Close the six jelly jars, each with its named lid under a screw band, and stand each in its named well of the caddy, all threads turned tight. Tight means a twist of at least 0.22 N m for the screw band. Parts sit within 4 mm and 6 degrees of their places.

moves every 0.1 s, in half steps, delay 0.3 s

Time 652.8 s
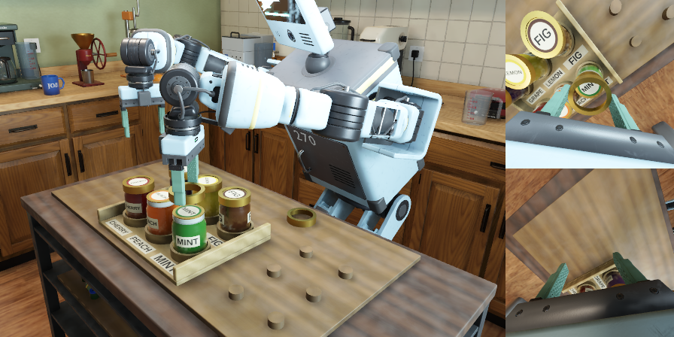C522 R426590529500600500591500541083e444544603 L468594439500600500483500402070e543555451

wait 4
L500514500
L501530503e503510492
L501540503e504514491
L500540500e505516492
L500534500e507514493
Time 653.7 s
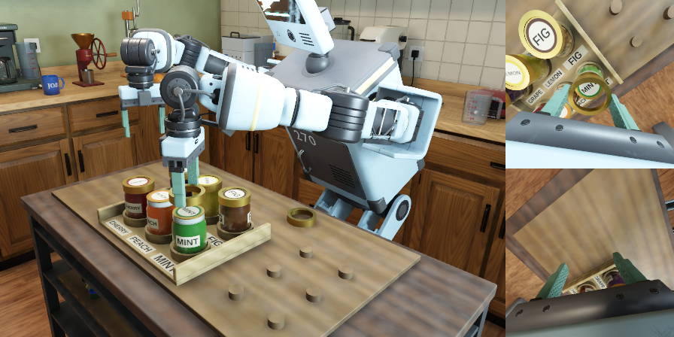C522 R426590528500600500591500541083e444544603 L468597440500600500483500402070e543556451

L500524500
R500500500 L500514500
hold
hold
hold
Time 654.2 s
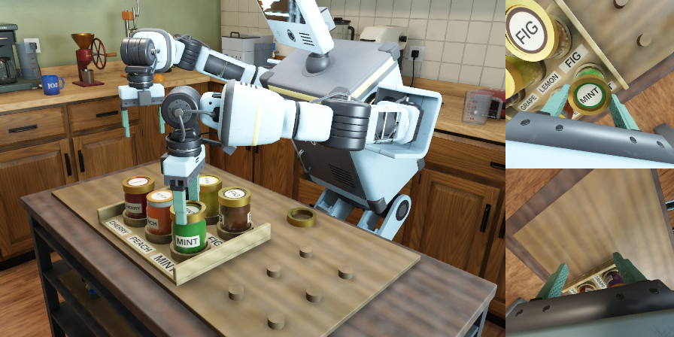C522 R426590528500600500591500541083e444544603 L468604440500600500483500402070e544559449

L502504501
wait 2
L500506500501550498500
L502508501501598498500
L502508501500616500500e499508497
L502508501500620500500e502504497
